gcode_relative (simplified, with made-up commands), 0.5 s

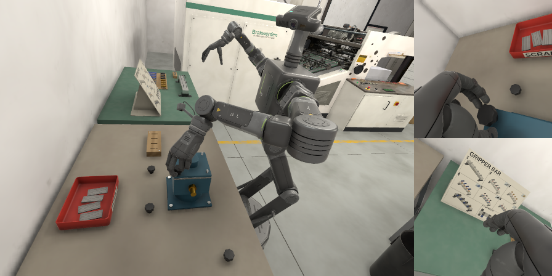R 331 -384 366, 0 0 -100, 100 0 0, 96, tips 15 -12 123, 21 106 124, 4 106 125, -13 107 122, -28 104 102. L 419 439 182, 0 -1 -100, -58 -82 0, 37, tips 14 -20 124, 23 -73 126, 6 -72 125, -10 -40 66, -21 -39 60. Base. Camera 373 945 641, -5 -84 -54, -99 -2 13

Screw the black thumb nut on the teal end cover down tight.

T1 G91 G1 X1.1 Y-0.9 Z-0.6
T2 G91 G1 X0.7 Y-0.3 Z-0.4 A0.2 B0.1 C63.6 S27.3
T2 M100 (thumb) 0.8 -5.3 0.0
T2 M100 (index) 0.0 4.9 0.0
T2 M100 (middle) 0.0 5.1 0.0
